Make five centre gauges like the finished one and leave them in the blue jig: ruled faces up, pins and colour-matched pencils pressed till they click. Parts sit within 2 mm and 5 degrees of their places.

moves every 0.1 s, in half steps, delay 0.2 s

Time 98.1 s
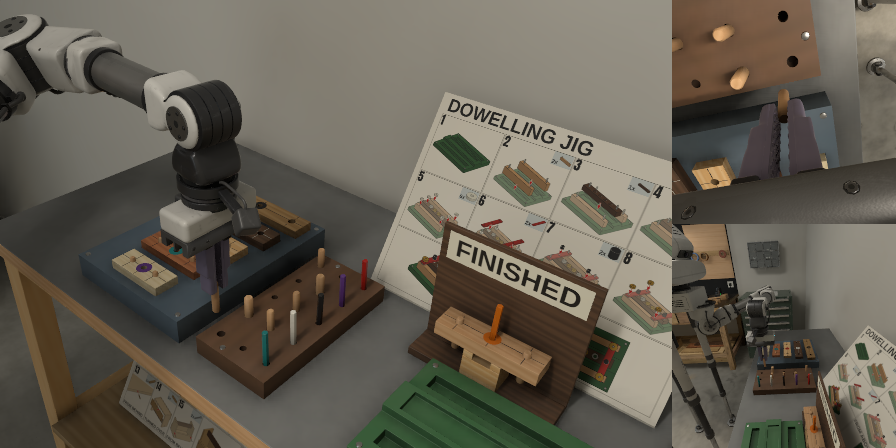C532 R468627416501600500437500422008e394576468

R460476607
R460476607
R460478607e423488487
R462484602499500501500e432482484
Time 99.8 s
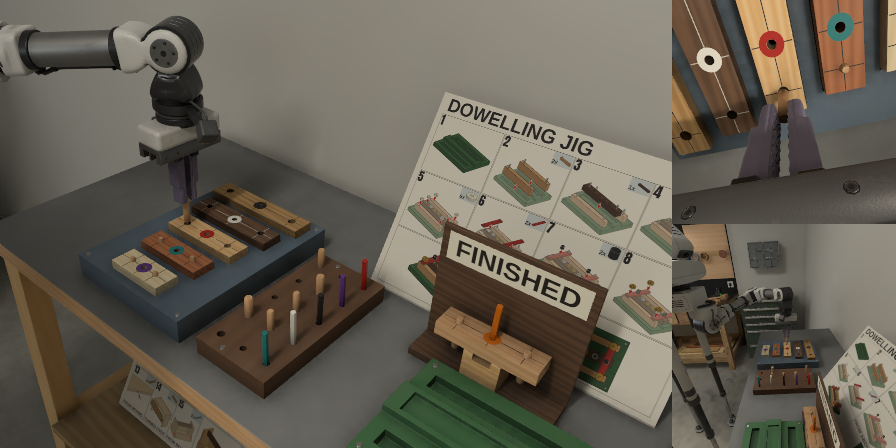C532 R451626461500600499437500422008e362581467

R501528499
R501530499
R500532500
R500526500
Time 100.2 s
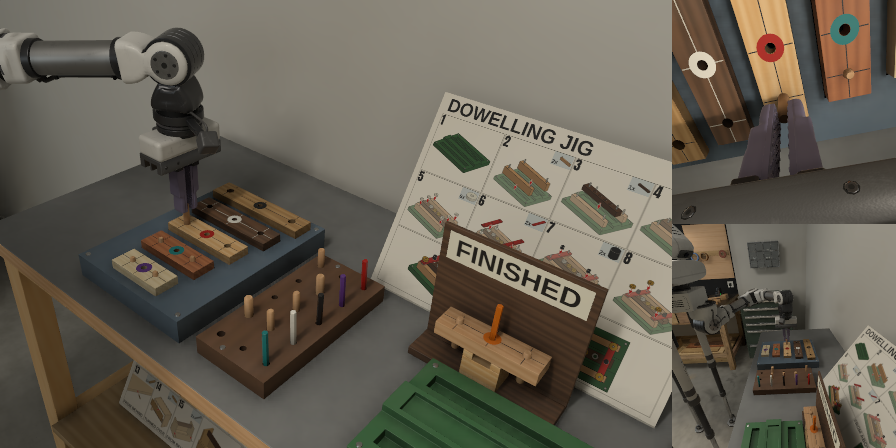C532 R451631461500600499437500422008e362584467

R500518500501500499510
R500510500501500499508
R500504500500500500500
hold
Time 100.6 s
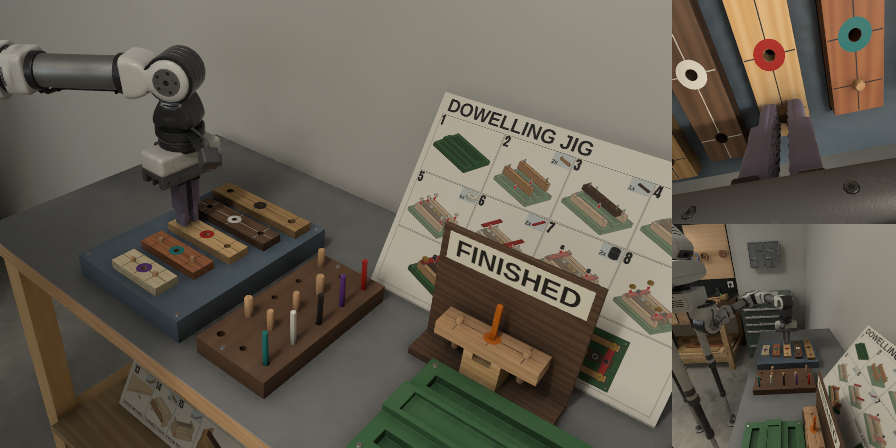C532 R451636461500600500437500422008e361586467

hold
hold
R500498500
R500490500
R500482500
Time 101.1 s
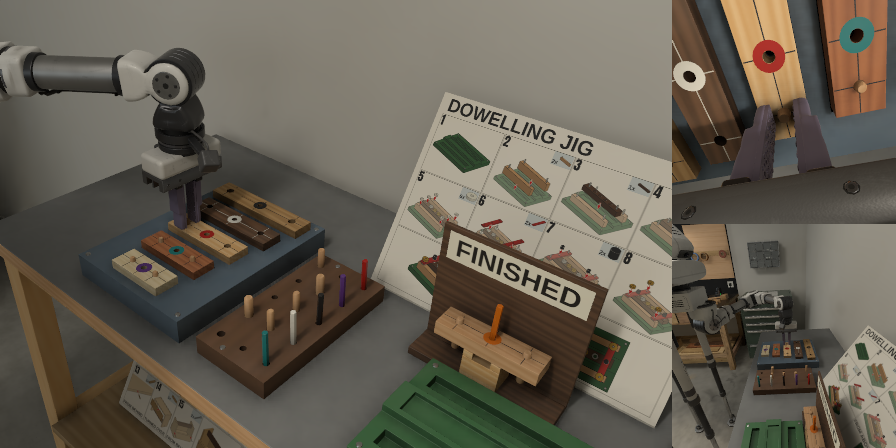C532 R451636461500600500437500422016e361586467

R500484500
hold
hold
R500500500500500500484
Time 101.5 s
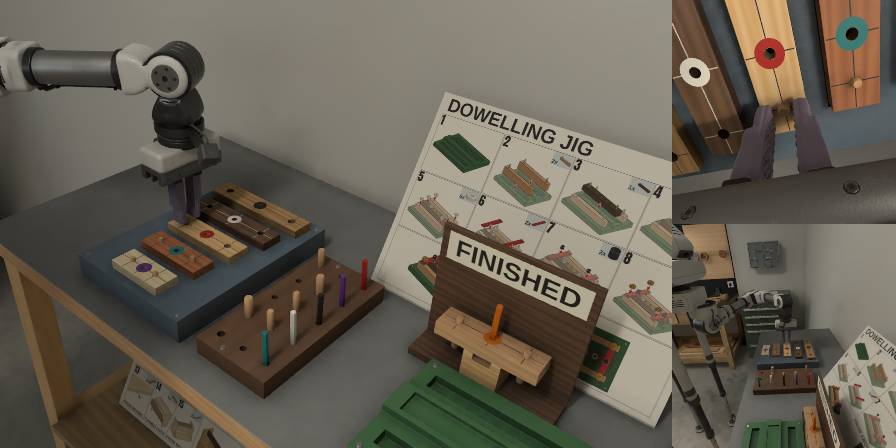C532 R451633460500600500437500422016e361584467

hold
hold
hold
hold
hold
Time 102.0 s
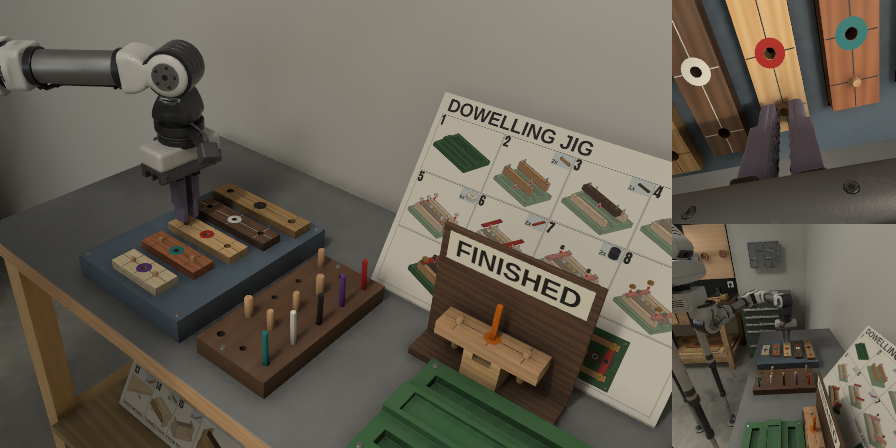C532 R451633460500600500437500422000e361584467

hold
R500508500
R500516500
R500522500
R500526500
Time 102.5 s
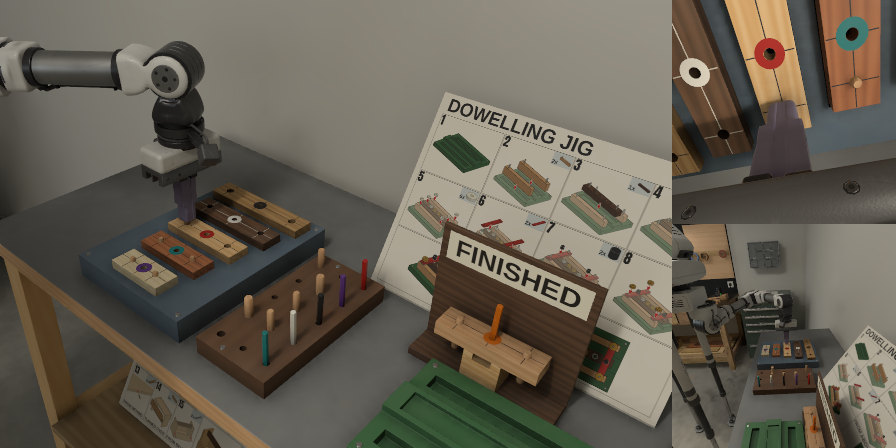C532 R451634460500600500437500422000e361585467

R500534500
R500540500
hold
hold
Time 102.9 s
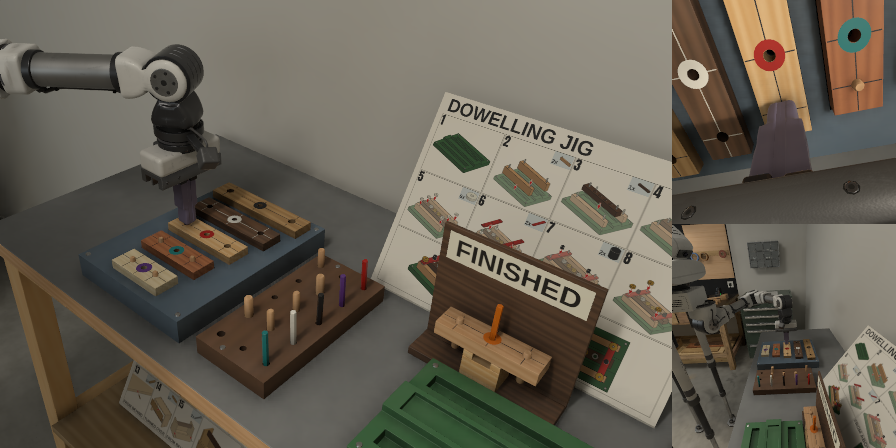C532 R451635460501600501437501422000e361585467

hold
R500516500
R503498500497500503523
R524488493499500501500
R548482485
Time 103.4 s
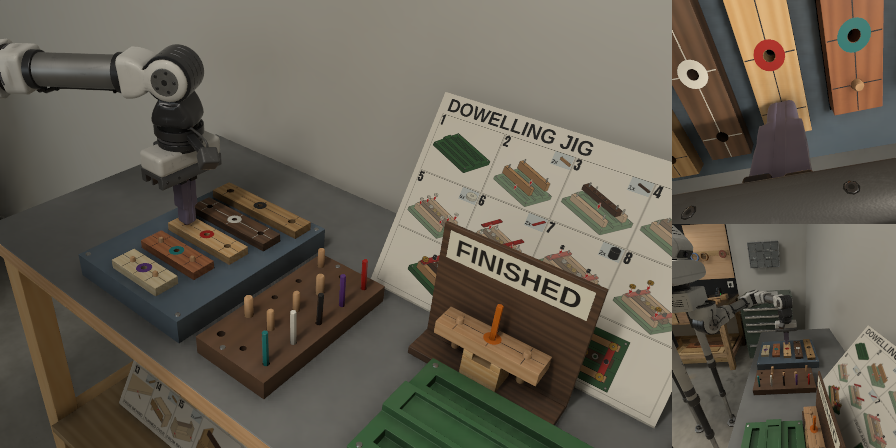C532 R451634460500600500437500422000e362585467

R572486475
R587494471
R596496468
R599496468
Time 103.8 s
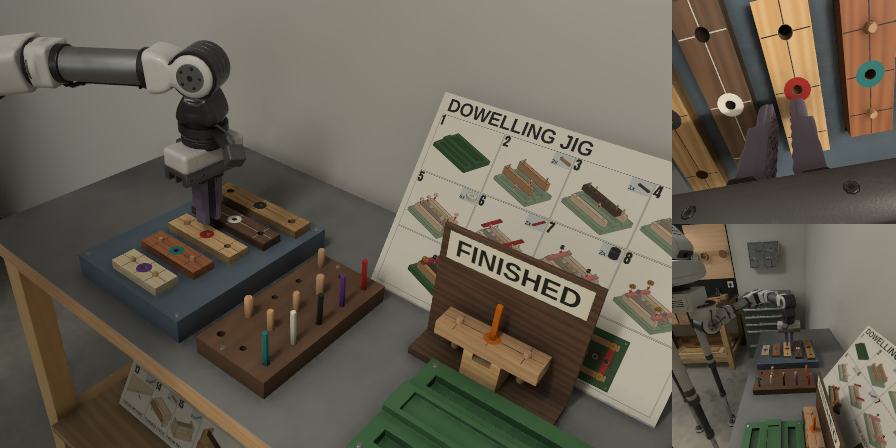C532 R465632456500600500437500422023e376582469

R601496468
R601498468
R596498468
R587498471
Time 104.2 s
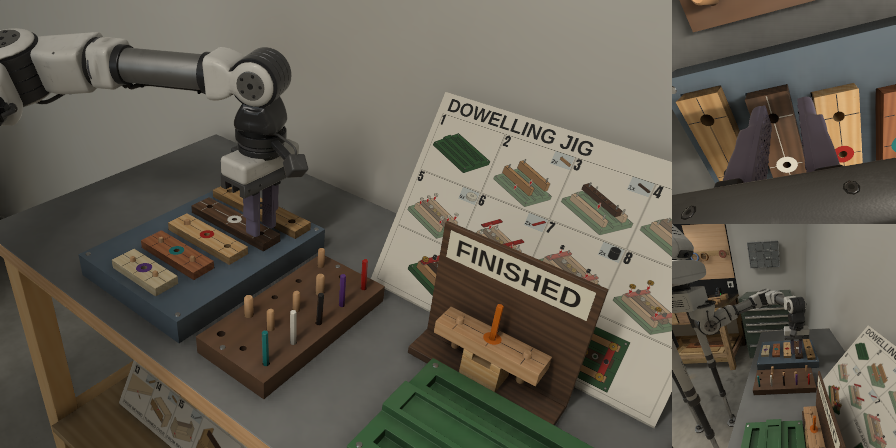C532 R486631449500600500437500422023e398580469

R575500475
R558502481
R532504490
R514504497
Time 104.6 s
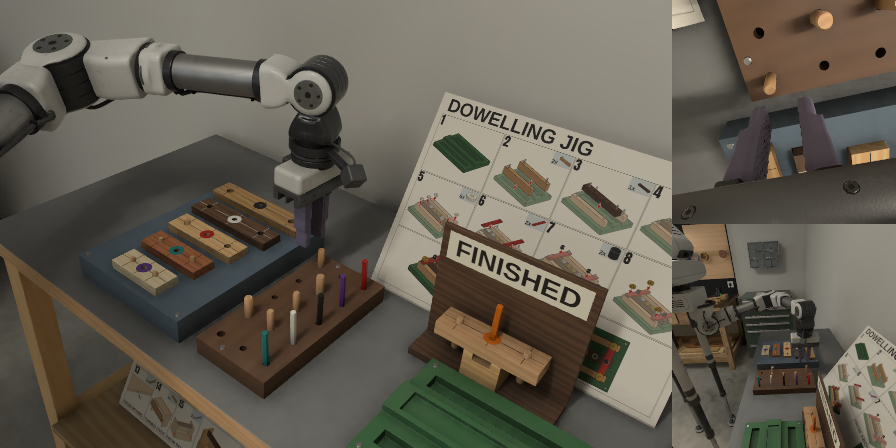C532 R502631444500600500437500422023e414580465

hold
hold
hold
R499512501
R500522503
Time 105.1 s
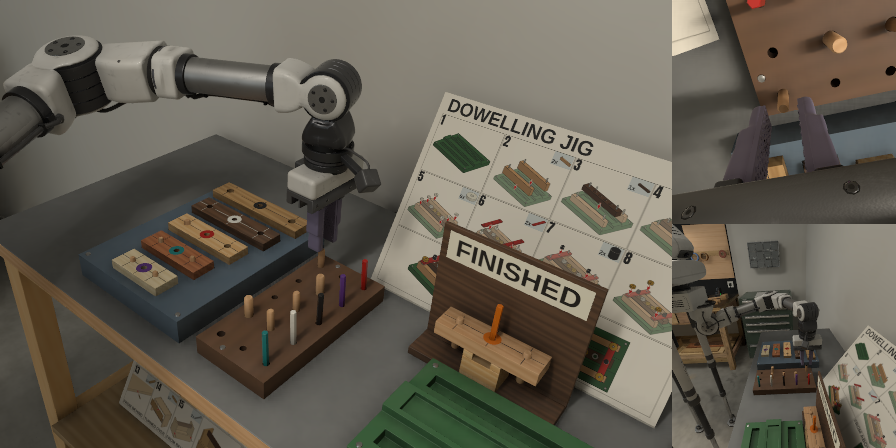C532 R504631444500600500437500422023e416580464

R500524503
R500520500
hold
R500506500
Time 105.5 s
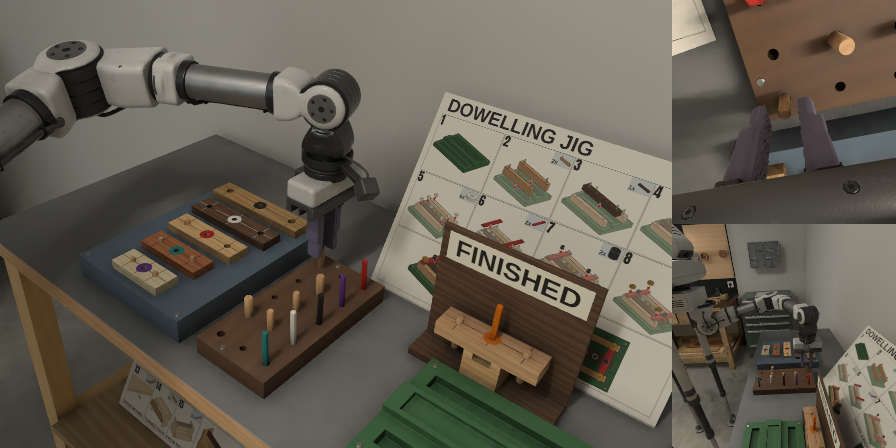C532 R504635444500600500437500422023e416582465

hold
R500500500500500500477
hold
hold
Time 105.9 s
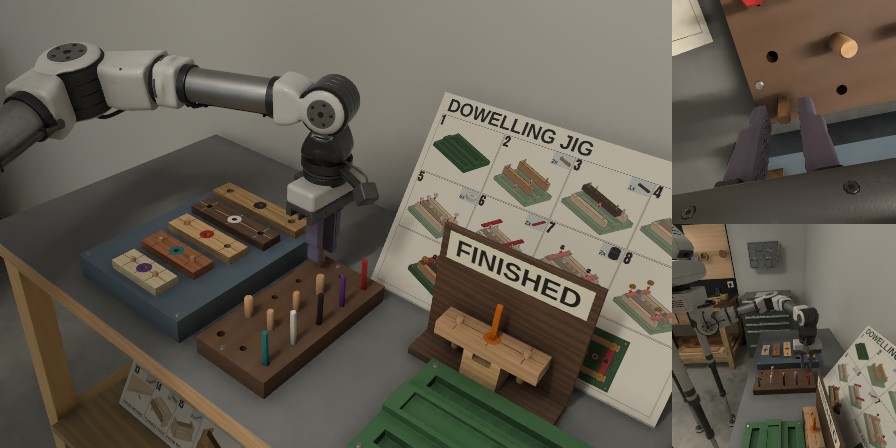C532 R504636444500600500437500422023e416582465

hold
hold
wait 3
R500492500
R500484500
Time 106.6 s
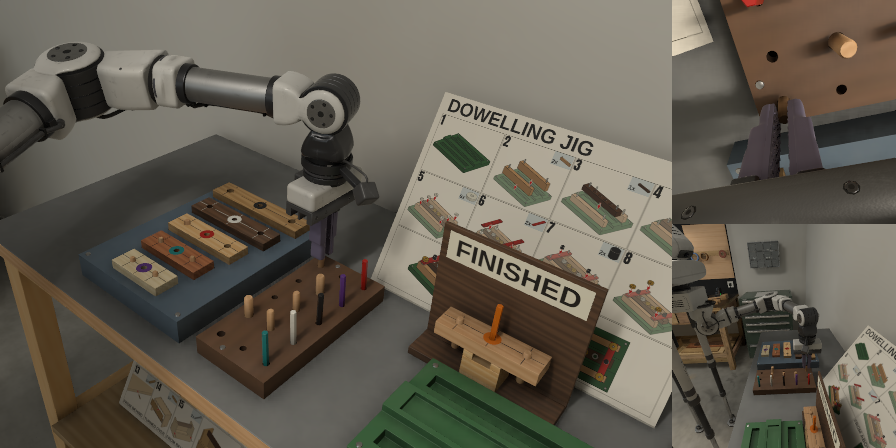C532 R504636444500600500437500422008e416582465

R500470500
R494460500
R469464503e475488506
R439476505
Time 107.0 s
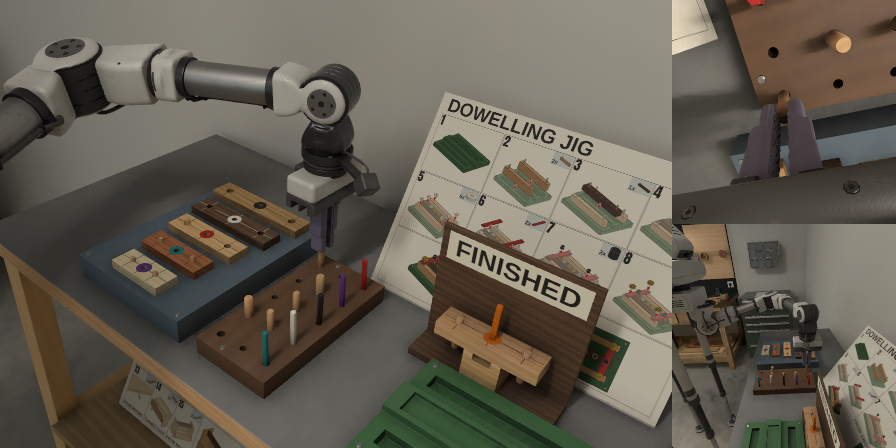C532 R503630444501600500437500422008e415580464

R414480508
R400478508
R397478508
R403482508
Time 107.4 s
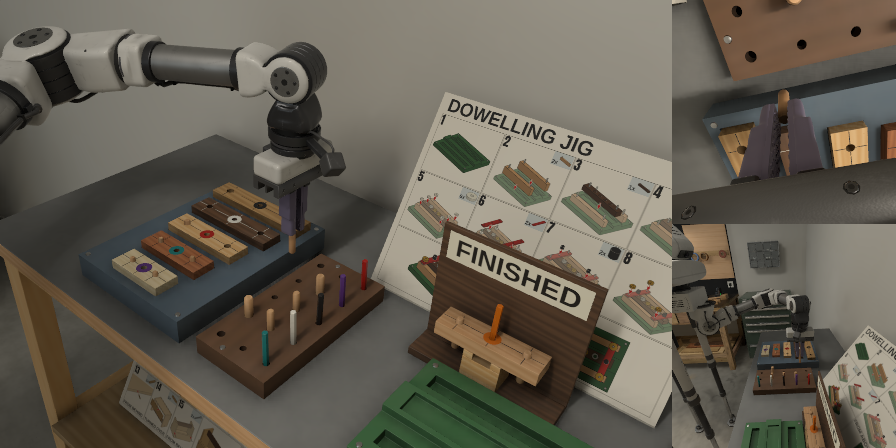C532 R487625445501600500437501422008e400578468

R419494505
R441504503
R467508502
R487506502
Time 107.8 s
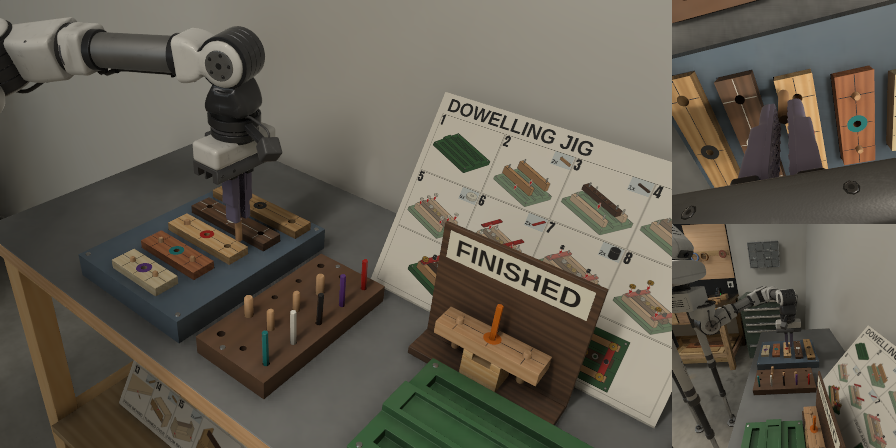C532 R470624446501600500437500422008e383577469

hold
hold
hold
R501504499
R501510496
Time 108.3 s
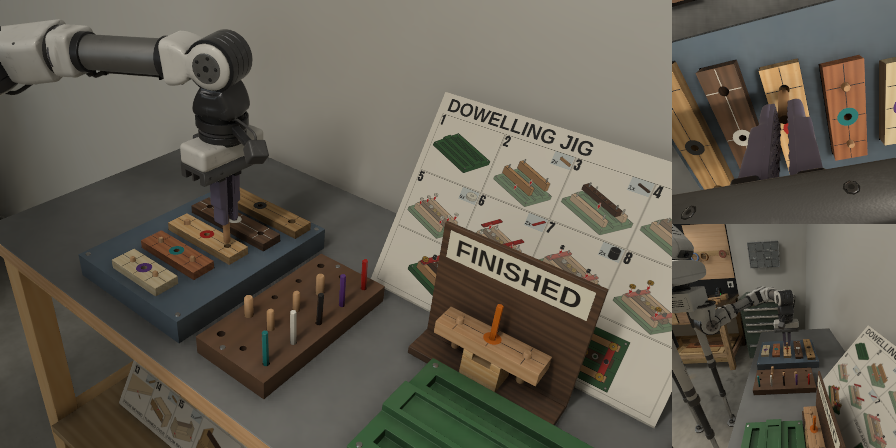C532 R469625446500600500437500422008e382578469

R500514497
R500514500
R500520500
R500528500
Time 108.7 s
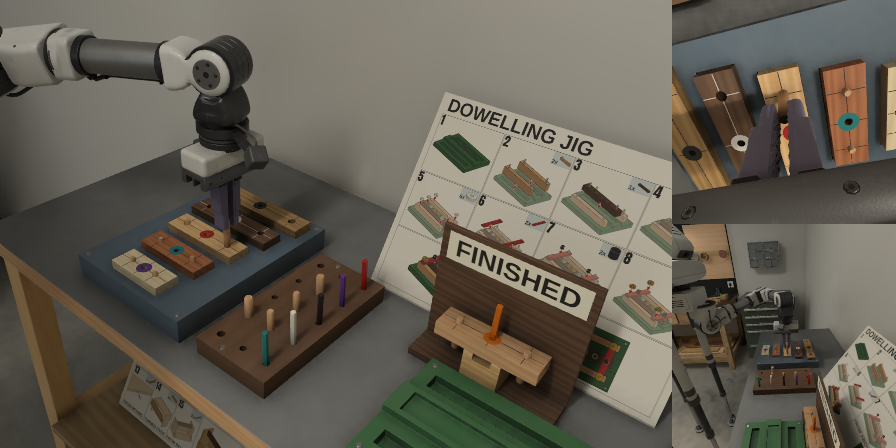C532 R469627446500600500437500422008e382579469

R500532500
R500532500
R500526500
R500518500500500500510
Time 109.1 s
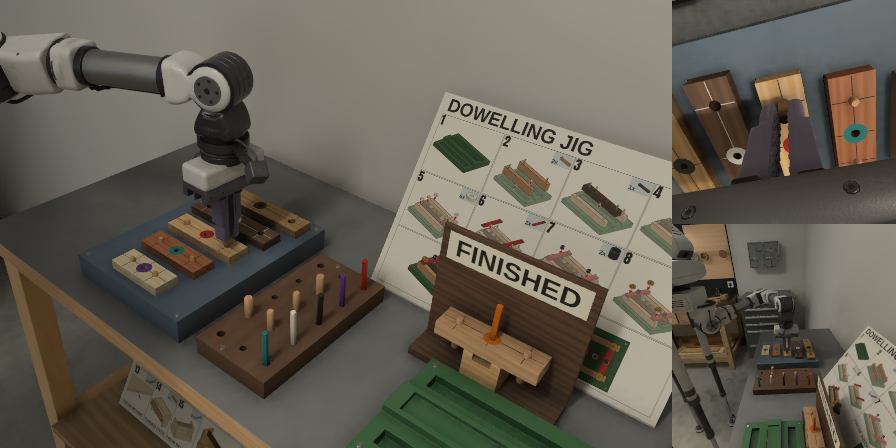C532 R469633446500600500437500422008e382582470

R500510500500500500508
hold
hold
hold
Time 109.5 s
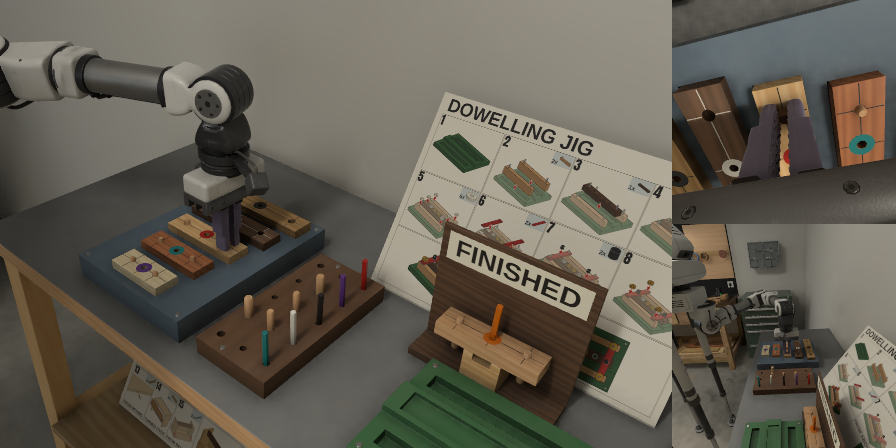C532 R469636446500600500437500422014e382583470

hold
R500498500
R500490500
R500482500
R500486500
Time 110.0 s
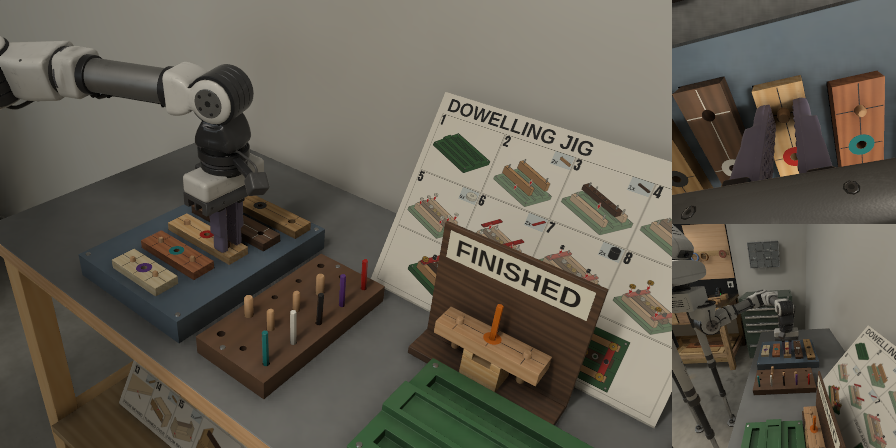C532 R469635446500600500437500422016e382582470

R500494500
R500498500
R500498500500500500484
hold
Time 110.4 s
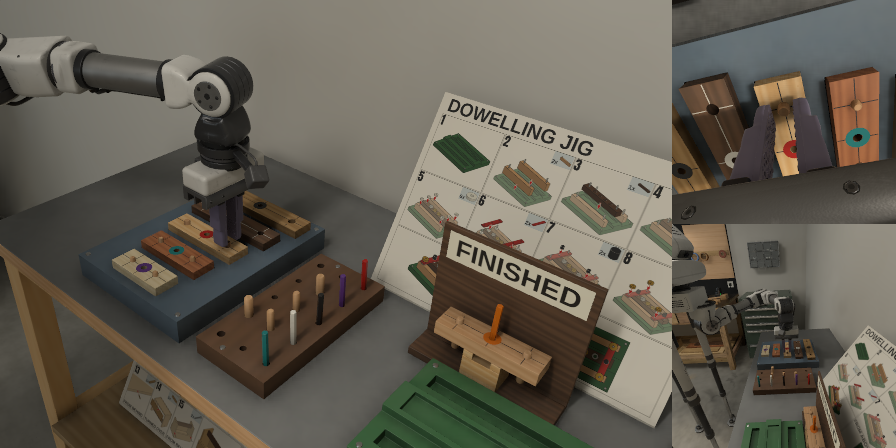C532 R469633446500600500437500422016e382581470

hold
hold
hold
hold
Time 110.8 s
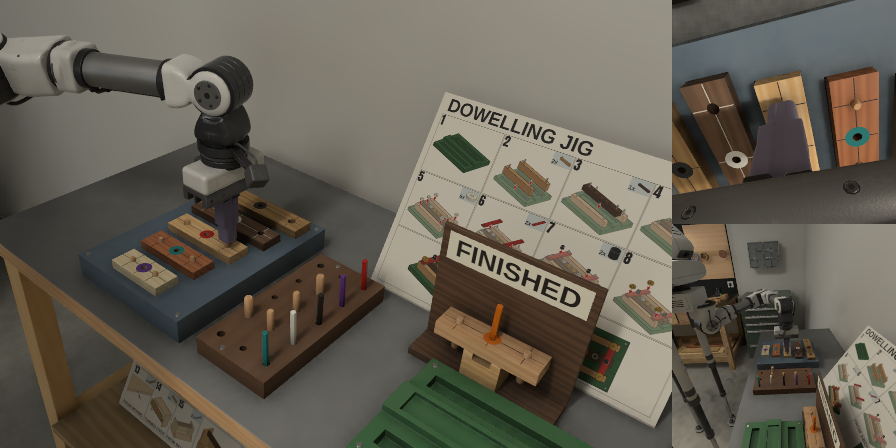C532 R469633446500600500437500422000e382581470

R500504500
R500512500
R500520500
R500524500
R500532500
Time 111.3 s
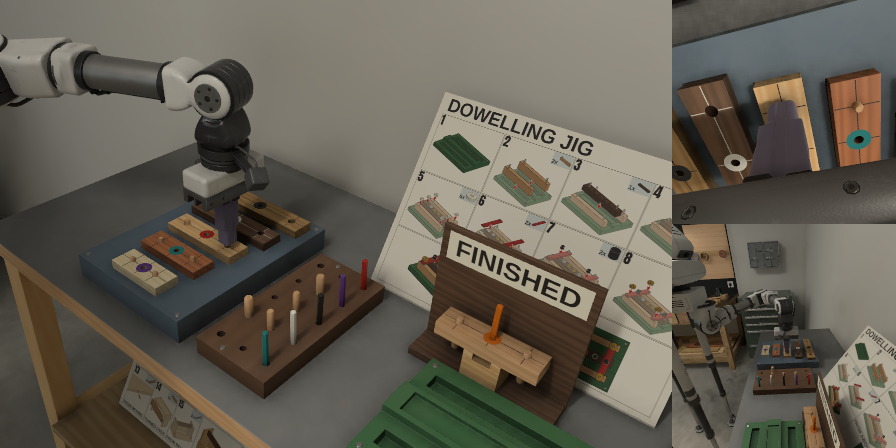C532 R469634446500600500437500422000e382582470

R500538500
R500542500
hold
hold
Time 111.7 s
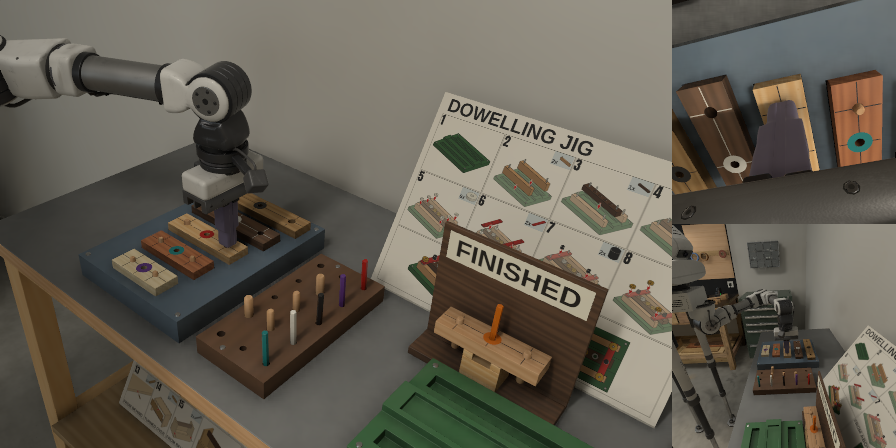C532 R469634446501600501437502422000e382582470

R499518501
R501498499497500503523
R515488484
R532482467
R545484451
